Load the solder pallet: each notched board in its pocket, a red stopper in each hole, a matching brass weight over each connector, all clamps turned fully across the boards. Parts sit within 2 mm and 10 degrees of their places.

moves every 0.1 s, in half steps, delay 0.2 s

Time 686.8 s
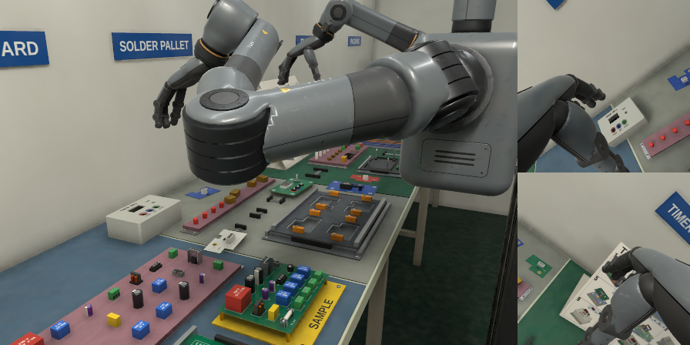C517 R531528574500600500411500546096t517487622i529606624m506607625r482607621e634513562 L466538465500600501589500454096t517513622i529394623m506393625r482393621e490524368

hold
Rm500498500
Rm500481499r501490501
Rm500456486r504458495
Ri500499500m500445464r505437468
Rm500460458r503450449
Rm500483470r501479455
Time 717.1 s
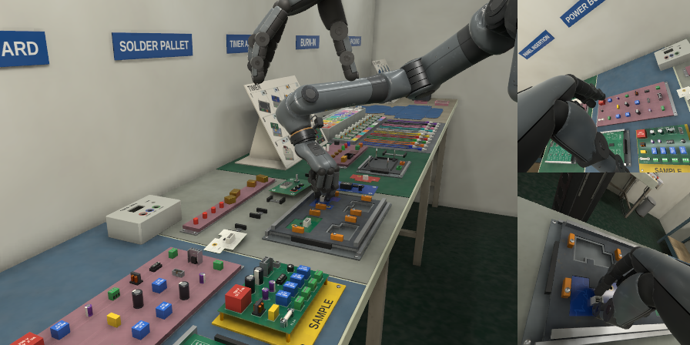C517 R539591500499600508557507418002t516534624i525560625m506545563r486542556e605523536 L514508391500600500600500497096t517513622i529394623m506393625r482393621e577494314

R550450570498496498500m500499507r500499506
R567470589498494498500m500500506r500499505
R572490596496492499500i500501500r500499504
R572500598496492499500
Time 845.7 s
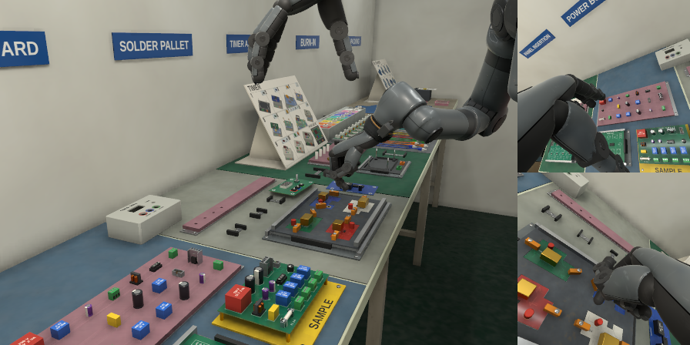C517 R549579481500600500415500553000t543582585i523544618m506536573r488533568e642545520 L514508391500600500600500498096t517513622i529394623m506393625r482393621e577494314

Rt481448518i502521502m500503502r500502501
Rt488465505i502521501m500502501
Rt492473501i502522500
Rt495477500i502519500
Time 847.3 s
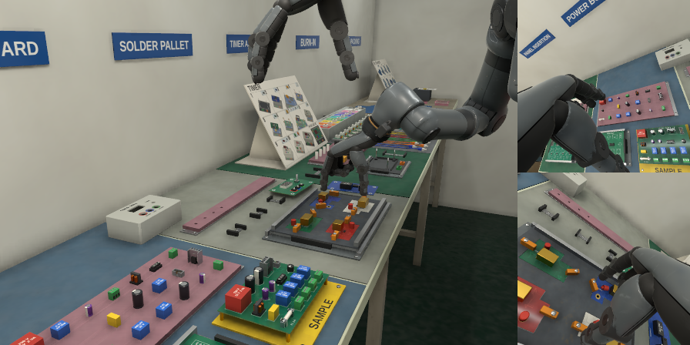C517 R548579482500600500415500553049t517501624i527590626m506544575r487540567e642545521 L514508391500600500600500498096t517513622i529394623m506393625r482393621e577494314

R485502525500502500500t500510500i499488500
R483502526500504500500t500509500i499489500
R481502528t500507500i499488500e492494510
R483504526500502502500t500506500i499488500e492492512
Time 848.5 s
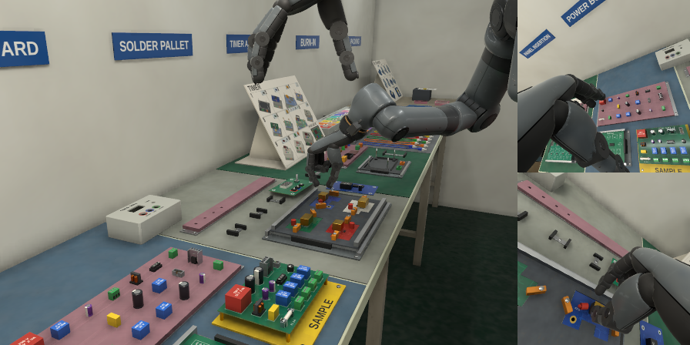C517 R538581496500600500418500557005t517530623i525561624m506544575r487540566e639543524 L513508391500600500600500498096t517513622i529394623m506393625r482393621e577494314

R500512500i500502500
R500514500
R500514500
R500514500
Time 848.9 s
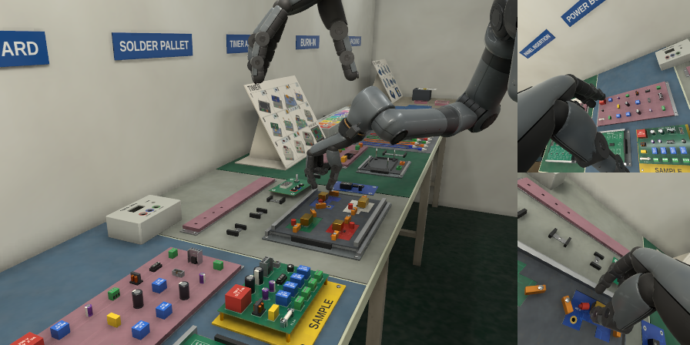C517 R538583497500600500418500557009t517528623i525564625m506544575r487540567e639543524 L514508391500600500600500498096t517513622i529394623m506393625r482393621e577494314

R502512498
R502510498
R500504500
hold
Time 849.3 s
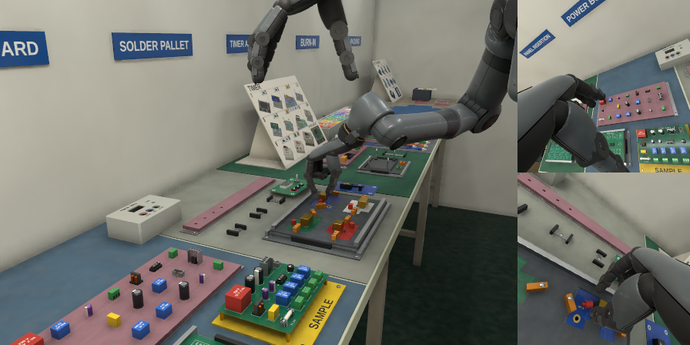C517 R538586497500600500418500557009t517529623i525565625m506544575r487540567e640543523 L514508391500600500600500498096t517513622i529394623m506393625r482393621e577494314

hold
R498514500500492500500
R498528498500486500500
R500526498500490500500
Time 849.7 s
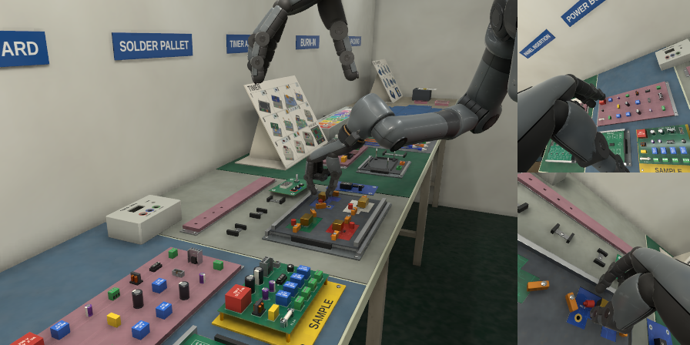C517 R538587497500600500417500556009t517529623i525565625m506544575r487540567e640543523 L514508391500600500600500498096t517513622i529394623m506393625r482393621e577494314

R500518500
R500510500
hold
hold
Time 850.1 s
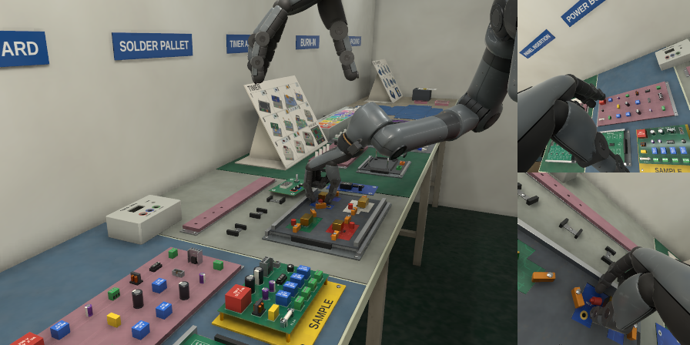C517 R538591497500600500414500551009t517528623i525564625m506544575r487540567e641543524 L514508391500600500600500498096t517513622i529394623m506393625r482393621e577494314

hold
Rt500504500i500496500
hold
Ri499495500
Rt500499500i499495500
Ri499495500
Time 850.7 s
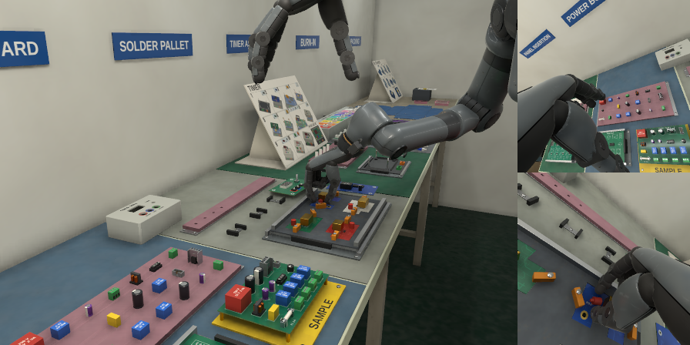C517 R538591496500600500414500551007t516529623i525562625m506544575r487540567e641543524 L514508391500600500600500498096t517513622i529394623m506393625r482393621e577494314

Ri499495500
Ri499495500
Ri499495500
Rt501503500i500498499m500500499
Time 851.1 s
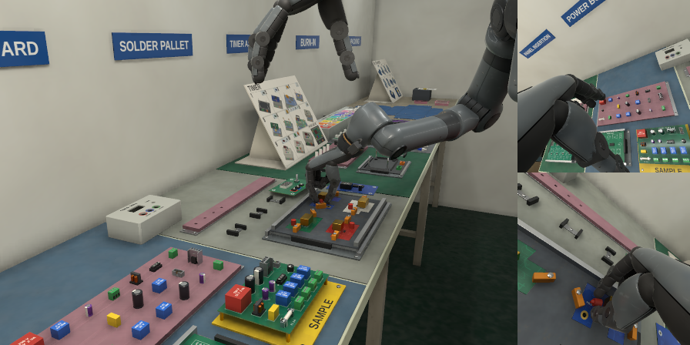C517 R538591496500600500414500551004t516529623i524556625m506544575r487540567e641543524 L514508391500600500600500498096t517513622i529394623m506393625r482393621e577494314

R502504500t501508498i500494497m500500497r500500498
Ri500494497r500500497
Rm500500497r500500497
Rt501506499m500500497r500500497
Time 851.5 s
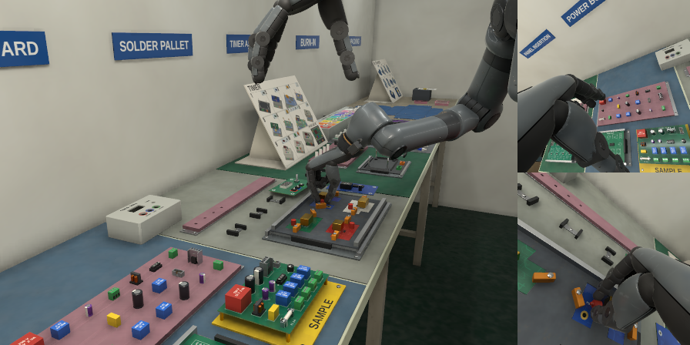C517 R538591496500600500414500551002t516529623i524552625m506544575r487540567e641543524 L514508391500600500600500498096t517513622i529394623m506393625r482393621e577494314

Rm500500497r500500497
Rm500500497r500500497
hold
Rm500500497r500501498
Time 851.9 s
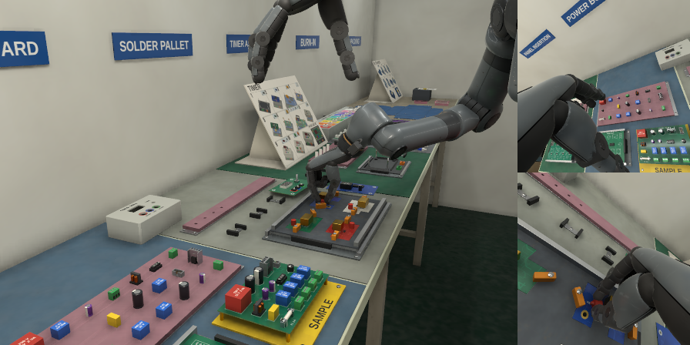C517 R538591496500600500414500551000t516531623i524552624m506544570r487540562e641543524 L514508391500600500600500498096t517513622i529394623m506393625r482393621e577494314

hold
Ri500496499m500501498r500501498
Rt501504499i500497499r500501499
R500502502i500497499
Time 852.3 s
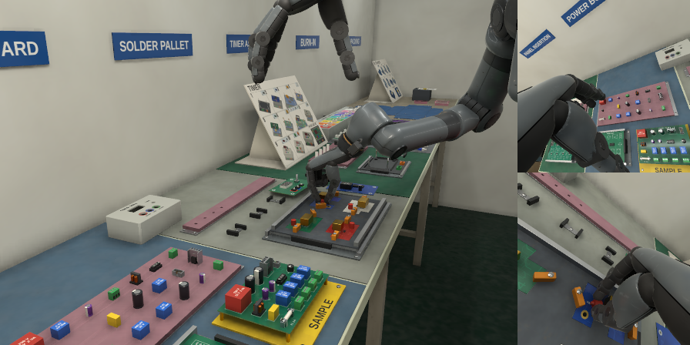C517 R538591496500600500414500551000t516531623i524552624m506544566r487541559e641543524 L514508391500600500600500498096t517513622i529394623m506393625r482393621e577494314

Rt501502500i500499500m500499502r500500502
Rm500499503r500499503
Rm500499503r500499503
Rm500500502
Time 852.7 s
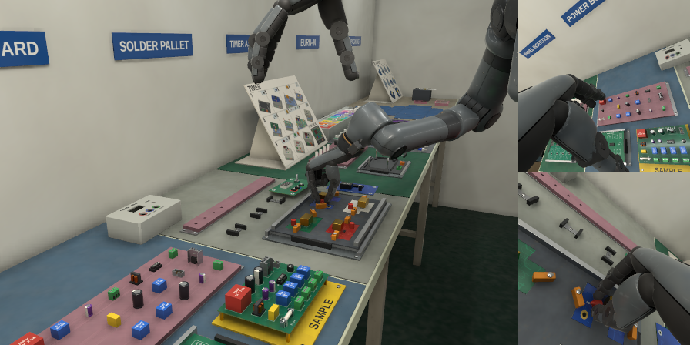C517 R538591496500600500414500551001t517531623i524553625m506544567r487542560e641543524 L514508391500600500600500498096t517513622i529394623m506393625r482393621e577494314

hold
hold
R502500500
R505498497
R507496496
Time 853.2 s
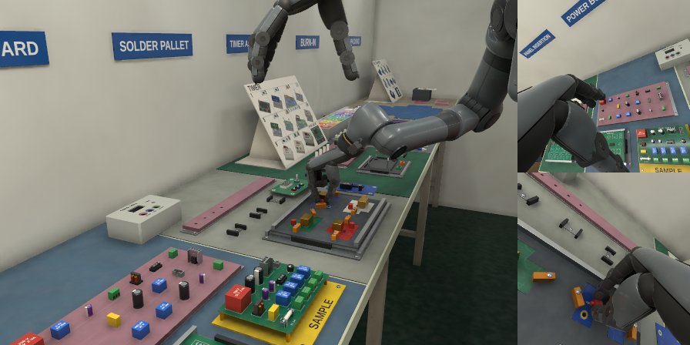C517 R538591496500600500414500551001t517531623i524553625m506544569r487541562e641543524 L514508391500600500600500498096t517513622i529394623m506393625r482393621e577494314

R511496494
R511498494t500503500i500496499m500500501r500500501
R509500494
R505500497
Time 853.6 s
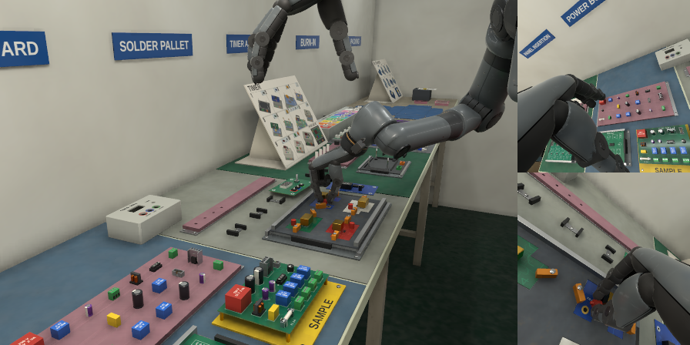C517 R540591496500600500414500551001t517531624i524553625m506544570r487541562e642543524 L514508391500600500600500498096t517513622i529394623m506393625r482393621e577494314

hold
hold
R500502500
R500504500
hold
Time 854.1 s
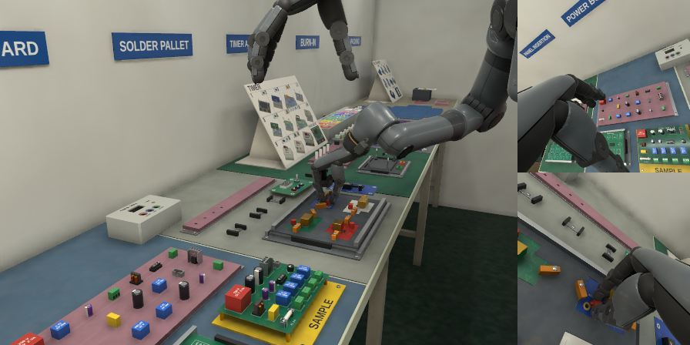C517 R541591495500600500414500551000t516531624i524552625m506544570r487541563e643542524 L514508391500600500600500498096t517513622i529394623m506393625r482393621e577494314

hold
Ri500498499
Rt500501500i500499500
Rt500499500i500501500
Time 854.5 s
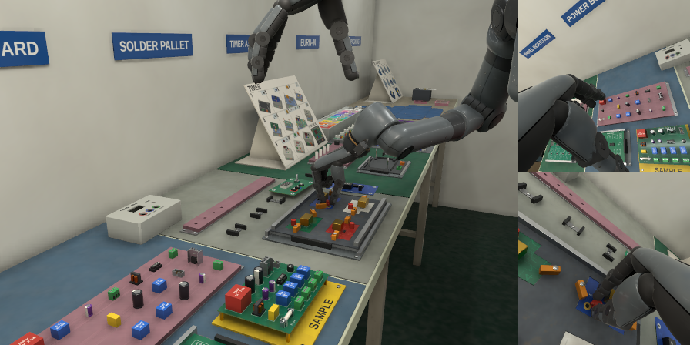C517 R541591495500600500414500551000t516531624i524552625m506544570r487541563e643543524 L514508391500600500600500498096t517513622i529394623m506393625r482393621e577494314

Rt500498500i500501500
Rt500498500i500502500
Rt500497500i500503500
Rt501494500i501507500m500500501r500500501
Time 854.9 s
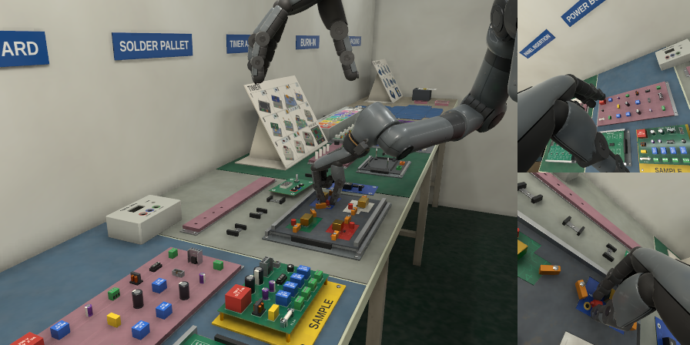C517 R541591495500600500414500551002t516530624i524553625m506544570r487541563e643543524 L514508391500600500600500498096t517513622i529394623m506393625r482393621e577494314

Rt501491500i501511500m500500502r500500502
Rt501491500m500500503r500499503
Rt501492500m500500503
Rr500500502
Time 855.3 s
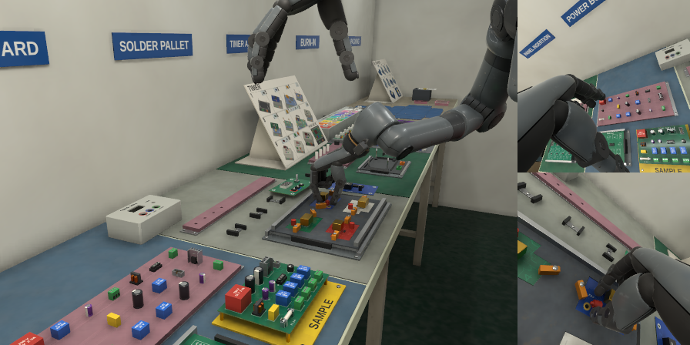C517 R540591495500600500414500551011t517526624i525562625m506544572r487541564e643543524 L513508391500600500600500498096t517513622i529394623m506393625r482393621e577494314

hold
Rm500500501
Rt499500500
Rt499501500
R500492500t499502500e497494507
R500484500t500503500
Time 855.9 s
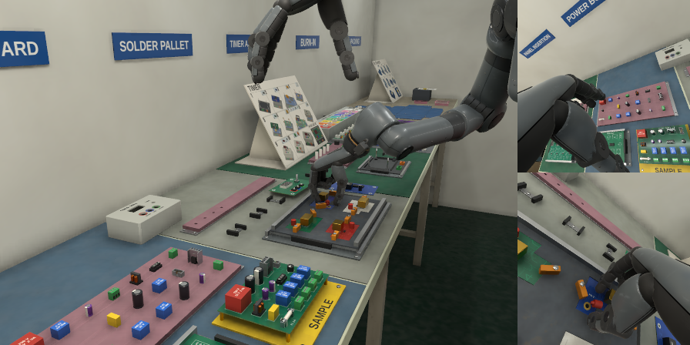C517 R541591495500600500414500551018t517520623i525565625m506544575r487541567e643543524 L514508391500600500600500498096t517513622i529394623m506393625r482393621e577494314

R500476500t500504500
R500474502t500504500
R500482500t500504500
Rt500503500
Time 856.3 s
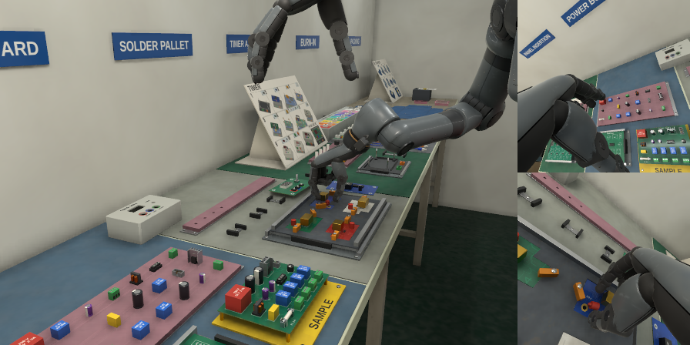C517 R541588495500600500414500551015t517523623i525565625m506544575r487541567e642542525 L514508391500600500600500498096t517513622i529394623m506393625r482393621e577494314

R500498500
hold
R500498500
R500488500
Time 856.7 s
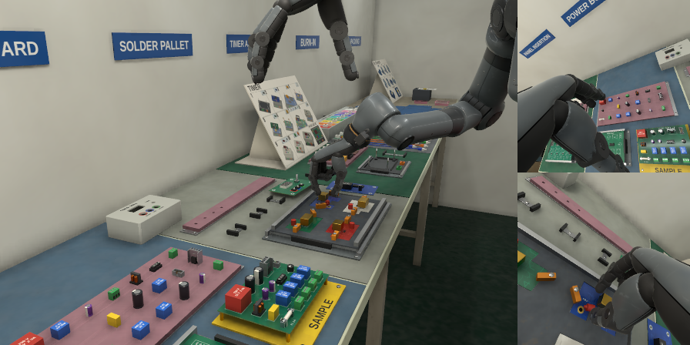C517 R541586495500600500414500551011t517527623i525565625m506544575r487541567e642541525 L514508391500600500600500498096t517513622i529394623m506393625r482393621e577494314

R500474500
R500468500
R502472500
R500482500
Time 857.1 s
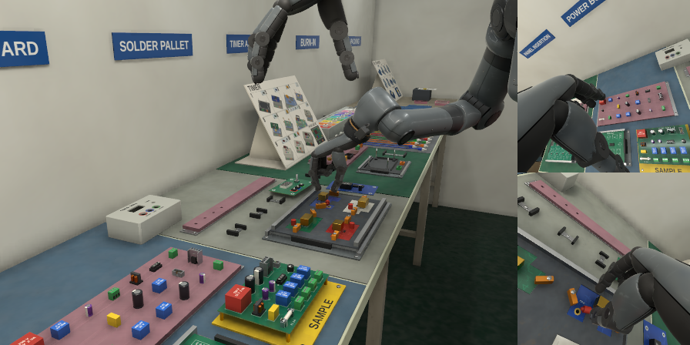C517 R541582495500600500414500551011t517527623i525565625m506544575r487541567e642541525 L514508391500600500600500498096t517513622i529394623m506393625r482393621e577494314

R500494500
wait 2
Rt500499500i500502500
Rt500491502i501512502
Rt499477502i502526502
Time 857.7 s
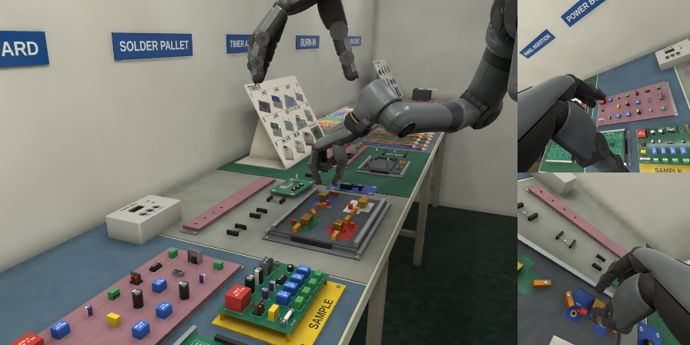C517 R541579495500600500414500551011t517527623i525565625m506544575r487541567e641541526 L514508391500600500600500498096t517513622i529394623m506393625r482393621e577494314

Rt500467499i503533499
Rt500470496i502526496
hold
hold
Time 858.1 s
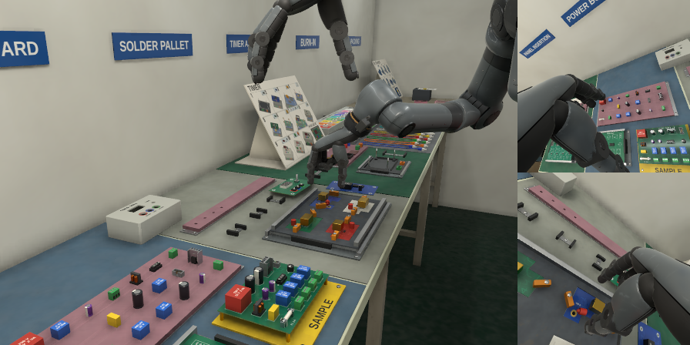C517 R541579495500600500414500551045t516506626i528592627m506544575r487541567e641541526 L514508391500600500600500498096t517513622i529394623m506393625r482393621e577494314

hold
hold
hold
hold
R500502500500498500500t501509502i500499500
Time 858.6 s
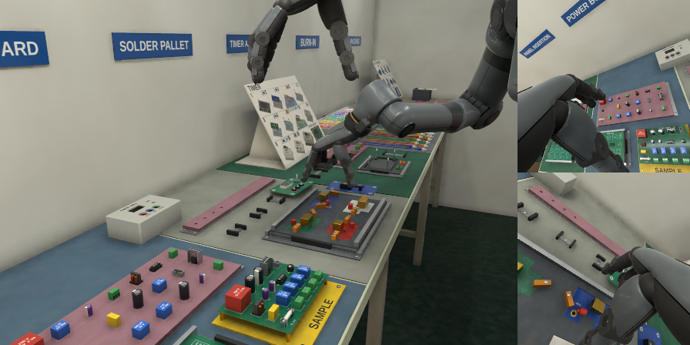C517 R541579495500600500414500551069t516487622i529603625m506544575r487541567e641541526 L514508391500600500600500498096t517513622i529394623m506393625r482393621e577494314

Rt500515502i499493500
R502502502500498500500t500516498i499490500
R502504502500496500500t500514492i499490499
R502504500t500513485i499490493
R502504500500498500500t500511487i499488486
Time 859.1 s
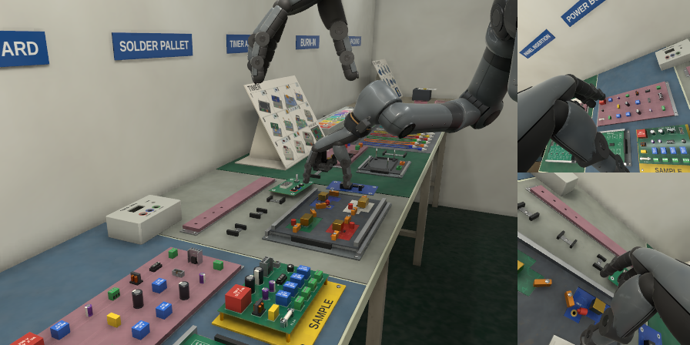C517 R541579495500600500414500550051t517501623i528595625m506544575r487541567e642541526 L514508391500600500600500498096t517513622i529394623m506393625r482393621e577494314

R500504500500498500500t500510493i499489486
R500504500500498500500t500510498i499490491
R502502500500498500500t500511500i499490497
R502502502500498500500t500504499i499490499
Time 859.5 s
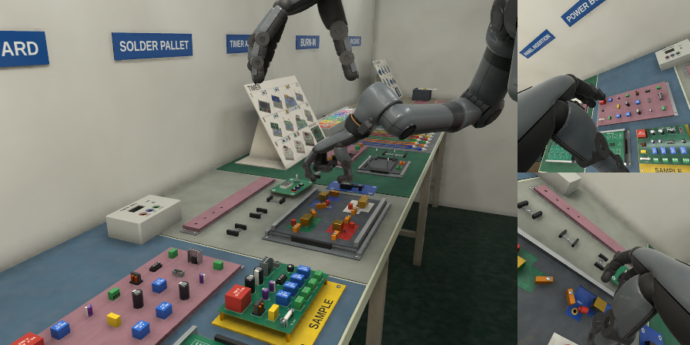C517 R541580495500600500413500549030t517516609i527580615m506544575r487541567e642540526 L514508391500600500600500498096t517513622i529394623m506393625r482393621e577494314

R500502502500496500500i499495500
R500504500t500498500i499495500
R502504500500498500500t501500500i500497500
R502504500t500502500
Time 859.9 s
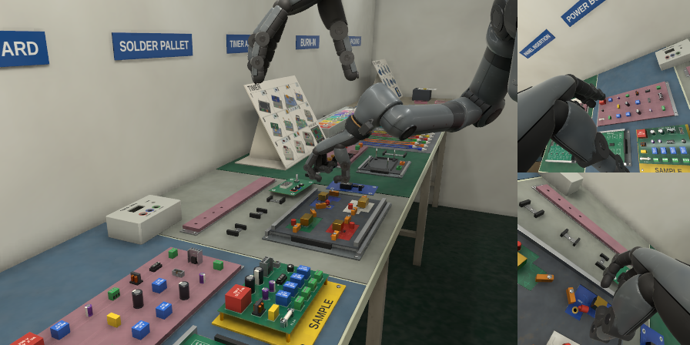C517 R541581495500600500411500547014t517525607i526567609m506544575r487541567e643540527 L514508391500600500600500498096t517513622i529394623m506393625r482393621e577494314

R500502500500498500500t500500499
R500502500500496500500t500504499i500496498m500500499r500500499
R502504500t500502500i500500499m500501500r500499500
R502504500t500502500i500498499m500500499
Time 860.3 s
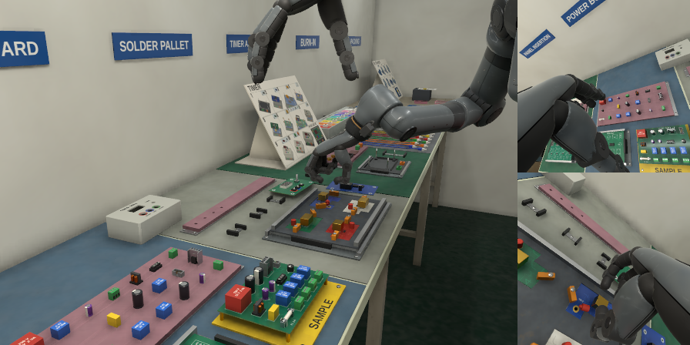C517 R542582495500600500411500545012t517525607i526565609m506544575r487541567e643539527 L514508391500600500600500498096t517513622i529394623m506393625r482393621e577494314

Ri500502501m500500501r500500501
R500500500500498500500
hold
hold
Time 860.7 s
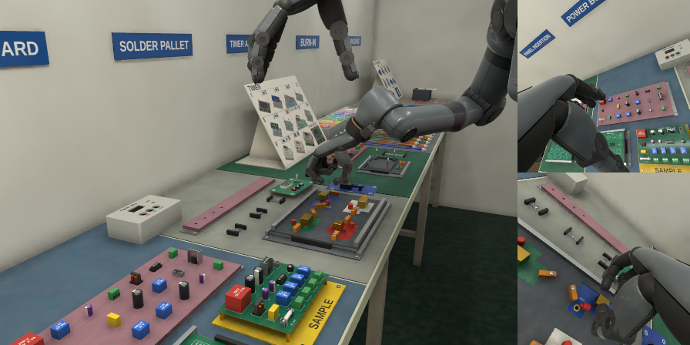C517 R542583495500600500410500544009t517528607i525563608m506544574r487540567e644539527 L514508391500600500600500498096t517513622i529394623m506393625r482393621e577494314

R500512502e501496504
R500522502
R500528500
R500530500
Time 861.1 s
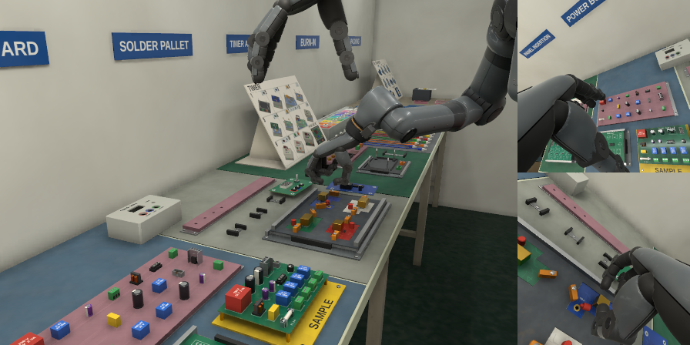C517 R542584495500600500410500543010t517528607i526564609m506544575r487540567e644539528 L514508391500600500600500498096t517513622i529394623m506393625r482393621e577494314

R502526500
R502518500
R500510500
hold
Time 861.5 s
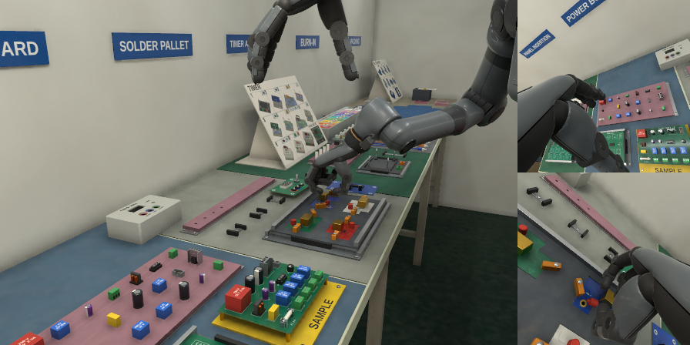C517 R542590495500600500410500543010t517528607i526564609m506544575r487540567e645539527 L514508391500600500600500498096t517513622i529394623m506393625r482393621e578494314

hold
R500514500
R500526500
R500526500
